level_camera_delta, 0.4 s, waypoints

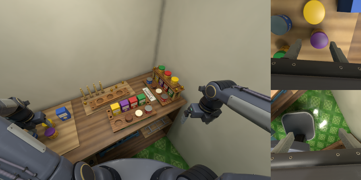R 293 494 255, 0 100 0, 100 0 -1, 110. L -543 614 276, 0 100 3, 91 -1 41, 69. Base. Head 1 46. Camera 726, 0 73 69, 100 0 0

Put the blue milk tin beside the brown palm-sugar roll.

R499500500500500500500 L393513478497491499500 B500500500
